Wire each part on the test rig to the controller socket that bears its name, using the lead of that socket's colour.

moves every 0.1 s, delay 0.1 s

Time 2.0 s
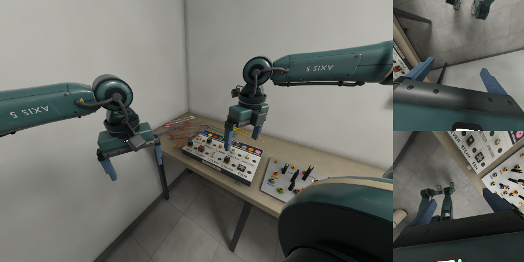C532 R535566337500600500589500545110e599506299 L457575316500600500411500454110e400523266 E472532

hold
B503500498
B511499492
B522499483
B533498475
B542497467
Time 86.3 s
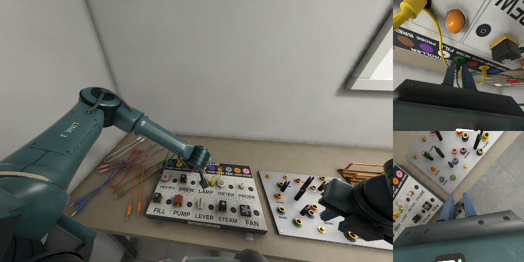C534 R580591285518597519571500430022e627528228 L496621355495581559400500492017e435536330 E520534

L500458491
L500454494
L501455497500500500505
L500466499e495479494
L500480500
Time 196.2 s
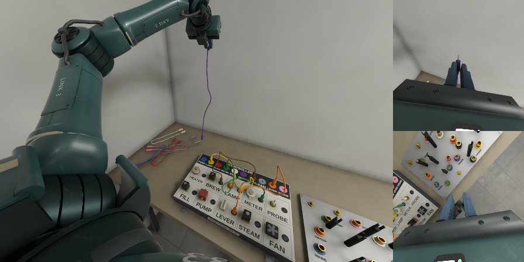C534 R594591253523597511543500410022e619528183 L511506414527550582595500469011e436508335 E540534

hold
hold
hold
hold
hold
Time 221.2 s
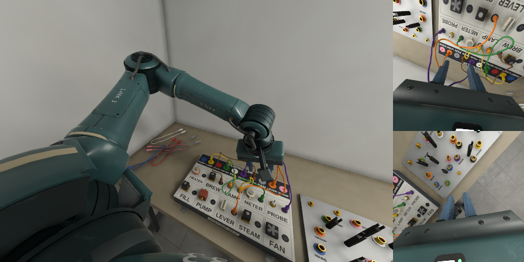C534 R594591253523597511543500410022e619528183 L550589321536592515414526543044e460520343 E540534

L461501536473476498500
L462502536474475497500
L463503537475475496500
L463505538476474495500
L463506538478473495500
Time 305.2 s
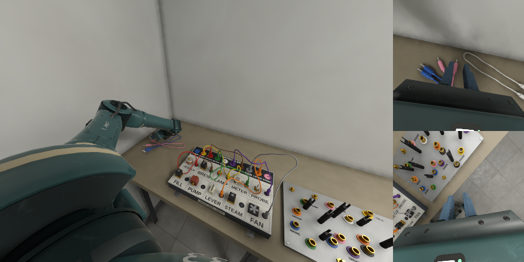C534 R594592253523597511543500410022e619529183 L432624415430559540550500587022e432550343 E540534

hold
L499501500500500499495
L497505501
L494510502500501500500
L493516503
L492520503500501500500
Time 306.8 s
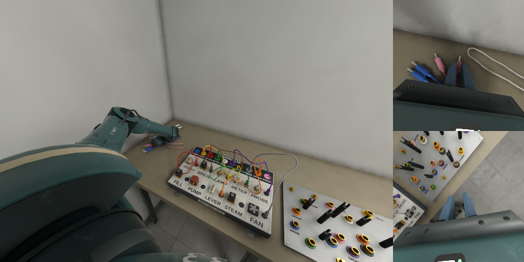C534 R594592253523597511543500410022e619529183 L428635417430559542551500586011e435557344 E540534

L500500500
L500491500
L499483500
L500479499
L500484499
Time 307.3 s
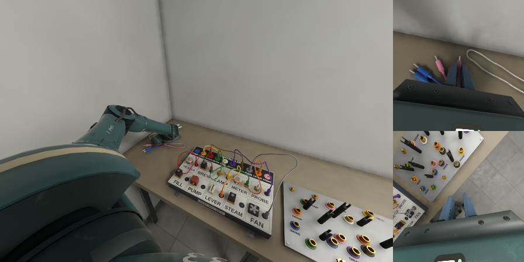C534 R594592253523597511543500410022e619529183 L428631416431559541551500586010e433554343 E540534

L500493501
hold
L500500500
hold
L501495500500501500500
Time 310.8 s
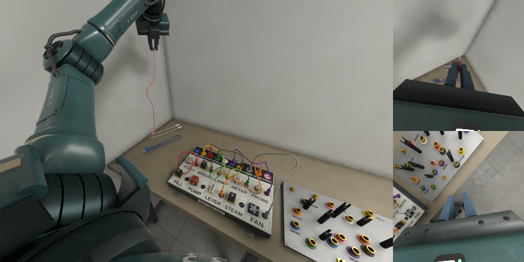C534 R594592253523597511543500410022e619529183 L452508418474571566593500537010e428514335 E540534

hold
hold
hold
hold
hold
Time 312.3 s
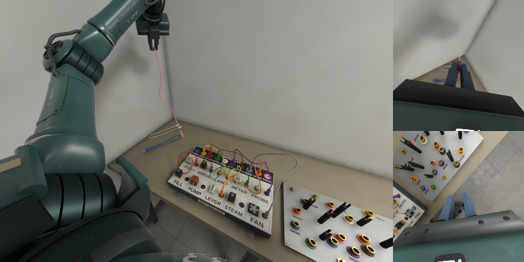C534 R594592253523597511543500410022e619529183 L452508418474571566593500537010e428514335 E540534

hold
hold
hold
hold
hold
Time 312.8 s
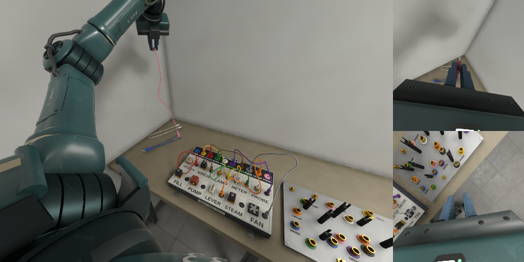C534 R594592253523597511543500410022e619529183 L452508418474571566593500537010e428514335 E540534

hold
hold
hold
hold
hold
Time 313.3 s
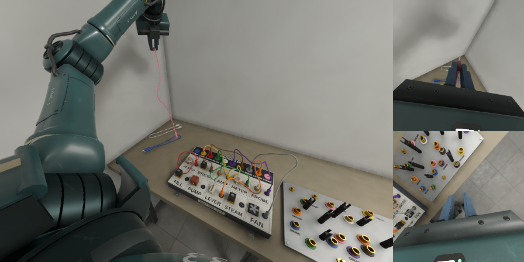C534 R594592253523597511543500410022e619529183 L452508418474571566593500537010e428514335 E540534

hold
hold
hold
hold
hold
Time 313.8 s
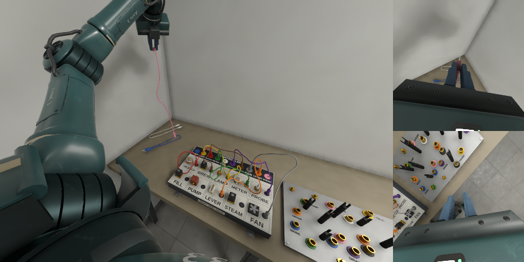C534 R594592253523597511543500410022e619529183 L452508418474571566593500537010e428514335 E540534

hold
hold
hold
hold
hold
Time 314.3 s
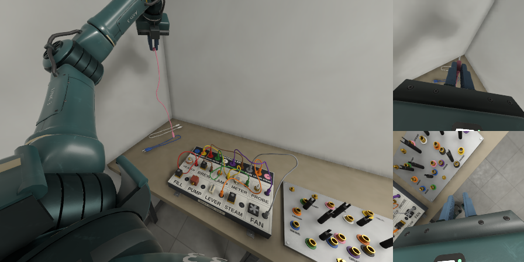C534 R594592253523597511543500410022e619529183 L452508418474571566593500537010e428514335 E540534

hold
hold
hold
hold
hold
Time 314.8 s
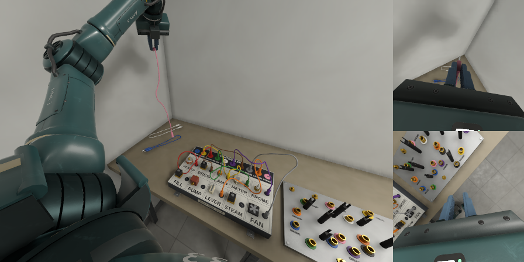C534 R594592253523597511543500410022e619529183 L452508418474571566593500537010e428514335 E540534

hold
hold
hold
hold
hold
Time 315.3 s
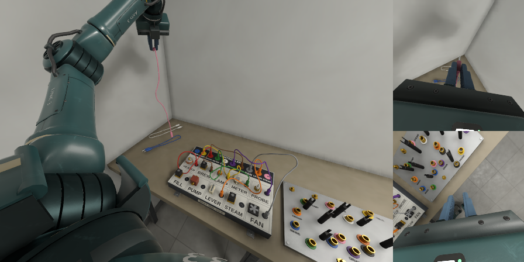C534 R594592253523597511543500410022e619529183 L452508418474571566593500537010e428514335 E540534

hold
hold
hold
hold
hold
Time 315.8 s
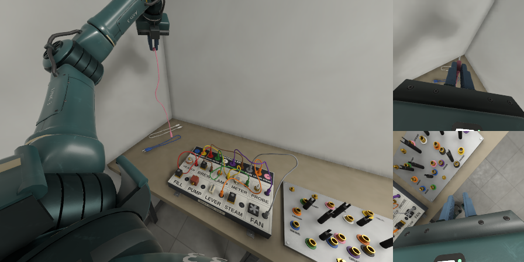C534 R594592253523597511543500410022e619529183 L452508418474571566593500537010e428514335 E540534

hold
hold
hold
hold
L508501500501502500500
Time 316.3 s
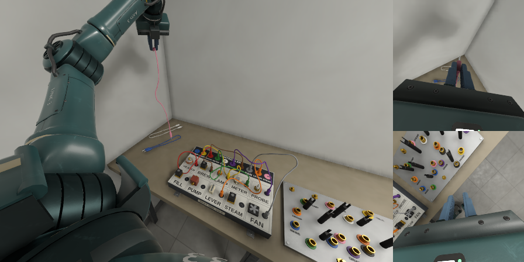C534 R594592253523597511543500410022e619529183 L452508418474571566593500537010e428514335 E540534

L519501499502504500500
L535502499504507500500
L548503498505509500500
L555504498506511500500
L558504498506512499500
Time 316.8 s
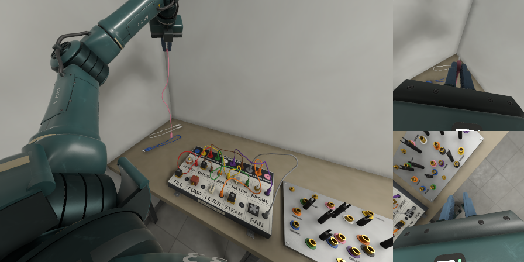C534 R594592253523597511543500410022e619529183 L469509417482566573596498526010e430514336 E540534

L558504497506512499500
L558504497507511500500e518496504
L558503497507511500500e520495503
L558503497506512499500
L558504497506512499500
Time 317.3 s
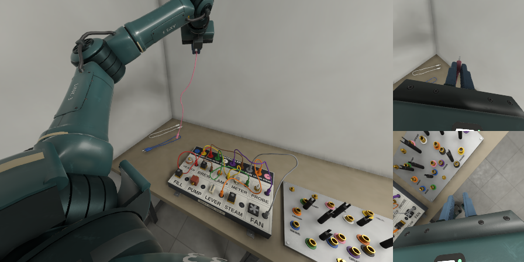C534 R594592253523597511543500410022e619529183 L498511415497558582600496507010e440513338 E540534

L558503497507511499500
L558503497507511500500
L558504497506512500500
L558504497506512499500
L558503496507512499500
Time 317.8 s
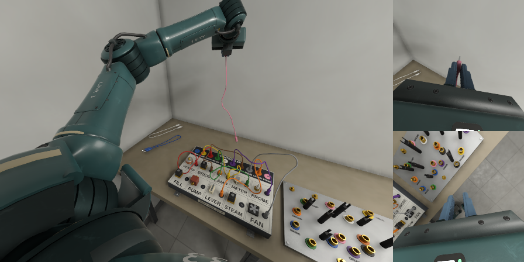C534 R594592253523597511543500410022e619528183 L533513413518547586598495482010e455513341 E540534

L558503495507511500500e533499497
L558504495507511500500
L558503495507512499500
L556505496506511499500
L547511497505509500500
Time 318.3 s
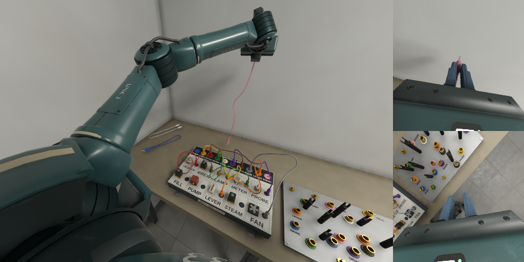C534 R594592253523597511543500410022e619528183 L565516411537536586592498461010e474514339 E540534

L536520496505508501500
L521529493505509505500
L510535488504511511500
L504534479505516519500
L503529473507519525500
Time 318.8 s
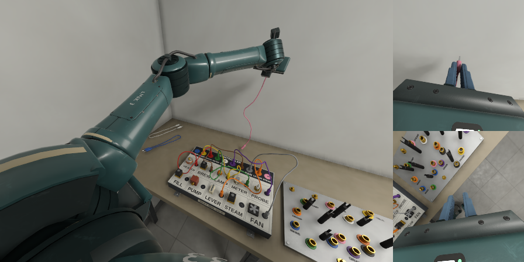C534 R594592253523597511543500410022e619529183 L579530406549534580582512445010e482520339 E540534

L502516481505513517500
L501505493501505506500
hold
hold
hold
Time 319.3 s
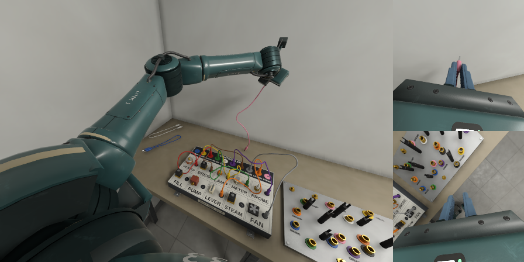C534 R594592253523597511543500410022e619529183 L580536399554540574568531434010e477520341 E540534

L500500500
L500501500500500501500
L501509489503507510500
L503520475507518523500e493492499
L503526467509524530500
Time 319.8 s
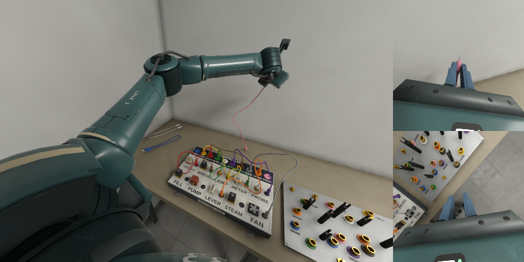C534 R594592253523597511543500410022e619529183 L580537397554542573563536432010e477520341 E540534

L502528465509525532500
L501529465509525533500
L502529464509525533500
L501529465509525533500
L500528466509525533500
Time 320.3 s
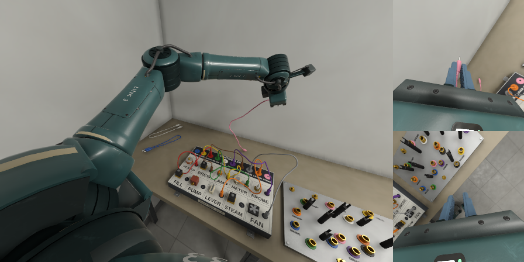C534 R594592253523597511543500410022e619529183 L581554377552565555489569429010e477516339 E540534

L500528466509526533500
L499527466509526533500
L499527467510525532500
L499527467510525532500
L499526467509525533500
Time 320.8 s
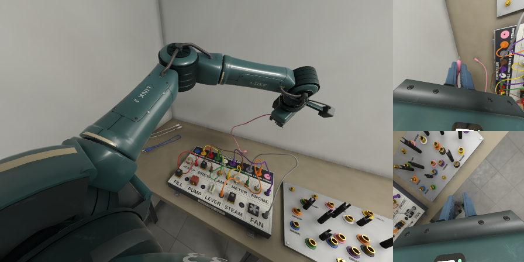C534 R594592253523597511543500410022e619529183 L580569358531582549422551463010e487515335 E540534

L498526468509524533500
L498528472508522529500
L498532477507519524500e527507483
L498538485505513516500
L498545493502507508500
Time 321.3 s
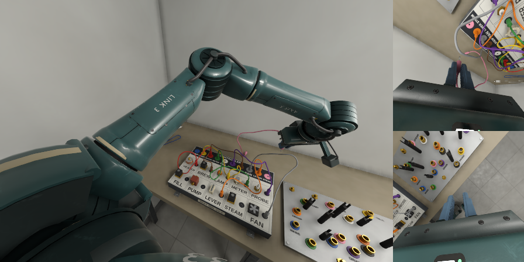C534 R594592253523597511543500410022e619529183 L579583344508584553400508503010e503517325 E540534

L498550498500503503500
L498551500
L498546500
L499538500
L500527500
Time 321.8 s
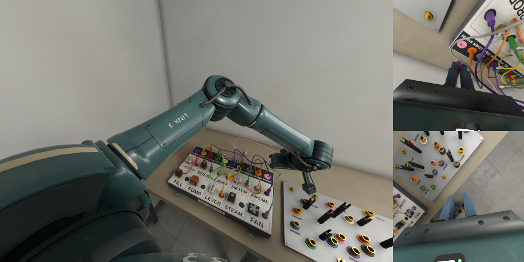C534 R594592253523597511543500410022e619529183 L578611342505584555400500509010e509530325 E540534

L500516500501500500500
L499506500
L499502500
hold
hold
hold
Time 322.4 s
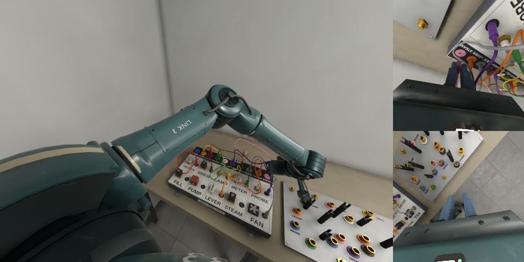C534 R594592253523597511543500410022e619529183 L578617342505583555400500509010e511535324 E540534

L501501500
L501502500
L501504500
L500505501
L500505500
L500504500
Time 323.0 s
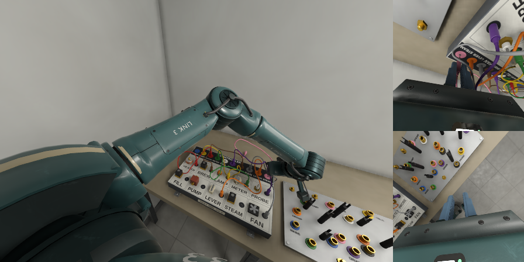C534 R594592253523597511543500410022e619529183 L578619342505583555400500509010e511536324 E540534

L501505500
L500505500
L500505499
L500505499
L500504499499500500500
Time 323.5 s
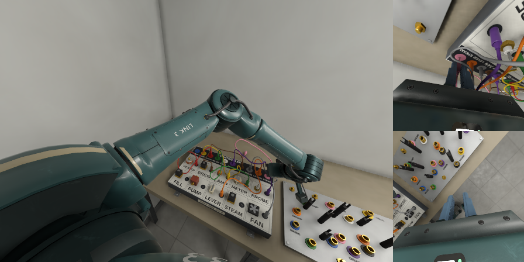C534 R594592253523597511543500410022e619529183 L578621342505583556400500509010e512537324 E540534

hold
L500504500
hold
hold
L500505499
L500506499
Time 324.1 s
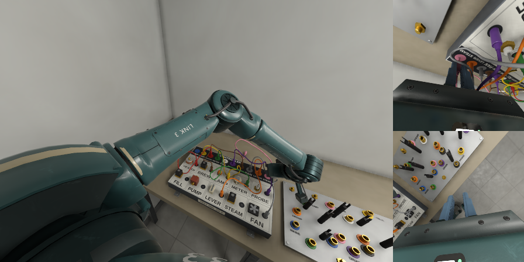C534 R594592253523597511543500410022e619529183 L578621343505583556400500509010e512538324 E540534

L500508499
L500509499
L500508499
L500510498
L500512498e499510502
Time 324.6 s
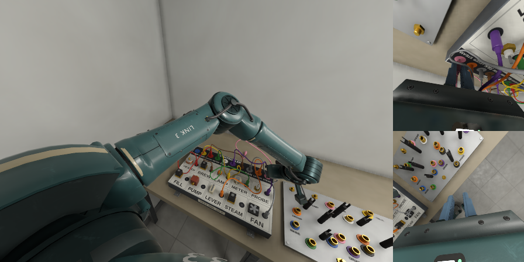C534 R594592253523597511543500410022e619529183 L579623343505583556400500509010e513539324 E540534

L500514498e496513504
L500515498e498514503
L499516498
hold
hold
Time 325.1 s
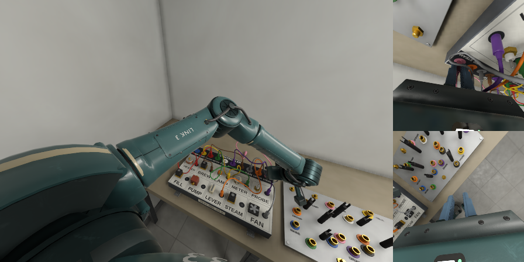C534 R594592253523597511543500410022e619529183 L579624343505582557400500509010e512542325 E540534

L500507499498500500500
L500501500500500500510
L500500500500500500506
hold
hold
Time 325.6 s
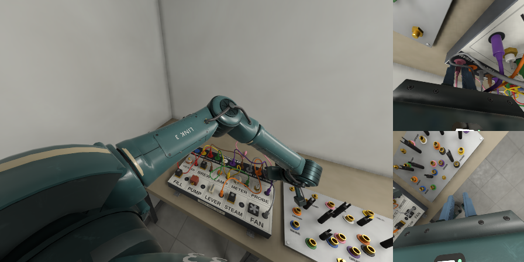C534 R594592253523597511543500410022e619528183 L578624342505582557400500509016e512541324 E540534

L500499500
L500496498
L500491495
L499482492
L499472490
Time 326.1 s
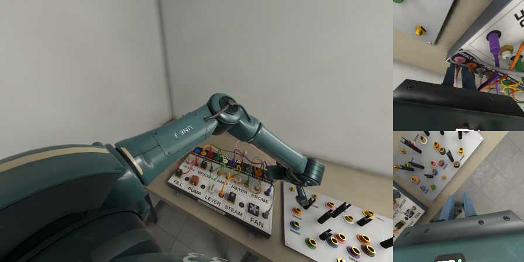C534 R594592253523597511543500410022e619528183 L578622341505582557400500509016e511540324 E540534

L499460490
L499451492500499500521
L499448498499496497500
L499449504498492494500
L497457513496483487500
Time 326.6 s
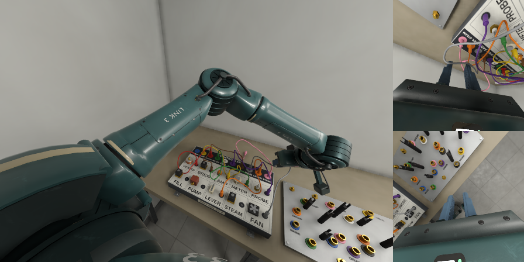C534 R594592253523597511543500410022e619528183 L578597338506582557400504505033e508526325 E540534

L496467519494475480500
L496477523493470475500
L496484525493468473500
L496491526493467473500
L496496526492467473500
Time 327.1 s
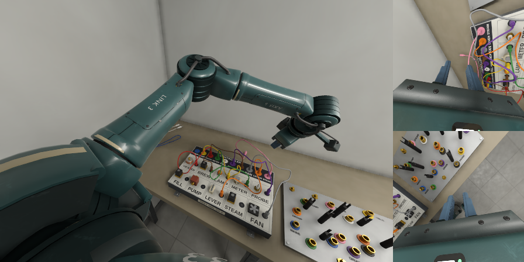C534 R594592253523597511543500410022e619528183 L576582349513585551420540454037e497520331 E540534

L496501526492467472500
L496505527493467472500e482508512
L496511527493467473500e485510510
L496516527493467473500
L496522527492467472500
